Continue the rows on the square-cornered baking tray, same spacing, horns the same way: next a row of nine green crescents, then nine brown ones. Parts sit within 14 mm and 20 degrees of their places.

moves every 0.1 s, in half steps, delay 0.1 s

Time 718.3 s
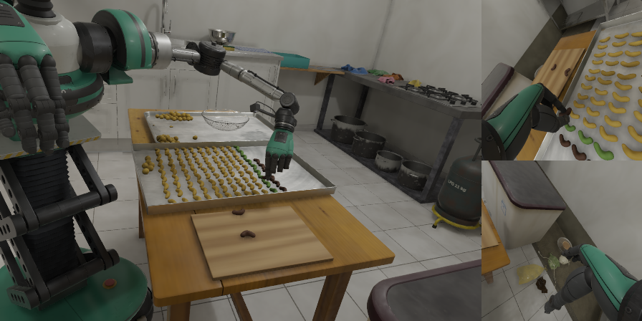C525 R444537345501600500577499437096t515488623i521606624m504606625r487607622l472604602e359533327 L536604469501600500526500597000t516463625i516443626m506456566r491459559l479460554e479537535

L489500609501542503500
L487500610501542503500
L487500610501542503500
L487500610501542503500
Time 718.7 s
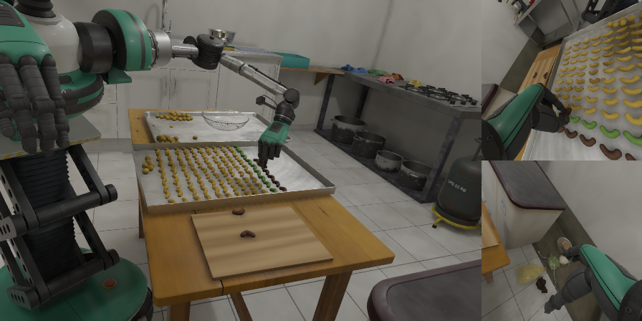C525 R444537345501600500577499437096t515488623i521606624m504606625r487607622l472604602e359533327 L534604490501600500553500585000t516463625i516443626m506456566r491459559l479460554e477533538

L487500608501542503500
L487500608501542503500
L487502608501542503500
L486506605501542503500
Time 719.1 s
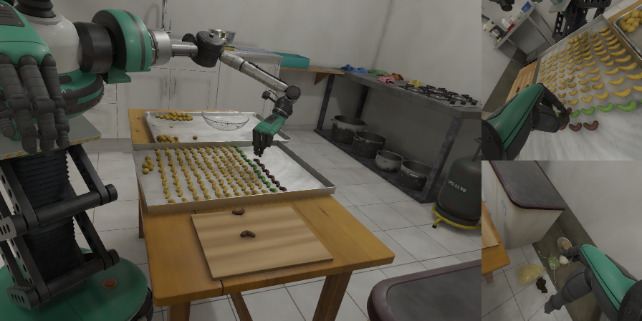C525 R444537345501600500577499437096t515488623i521606624m504606625r487607622l472604602e359533327 L532603511501600499575500567000t516463625i516443626m506456566r491459559l479460554e476531539

L486516599501538503500
L489534573502524501500
L494550542
L496550518
